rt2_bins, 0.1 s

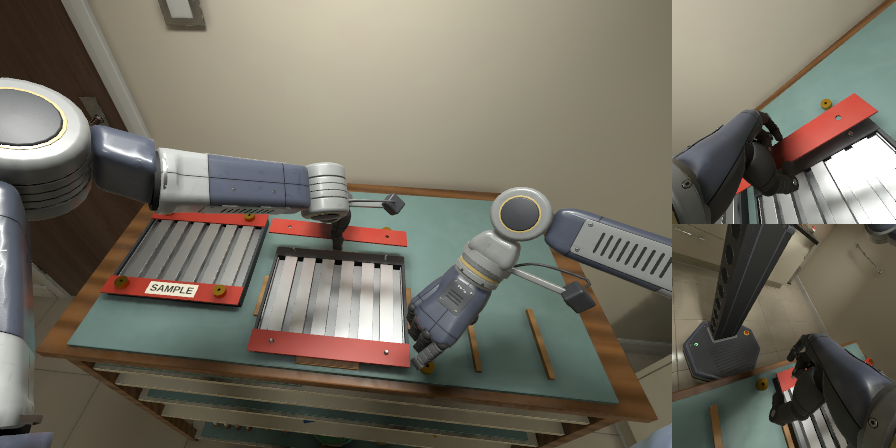R 310 -179 959, 0 0 -100, -56 83 0, 33, tips 15 13 109, 15 80 110, 6 43 74, -10 40 66, -22 39 59. L 563 -51 955, 0 0 -100, -98 18 1, 22, tips 17 -21 107, 17 -71 108, 6 -45 62, -10 -43 56, -22 -42 51. Base. Camera 114 -8 1456, 69 -5 -72, -8 -100 0

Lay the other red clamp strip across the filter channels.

0 128 128 128 128 128 128 164 128 128 128 128 128 128 128 128 128 128 128 128 128 128 128 126 128 120 125 128 128 237 128 128 128 128 128 128 128 128 128 128 128 128 128 128 128 128 128 128
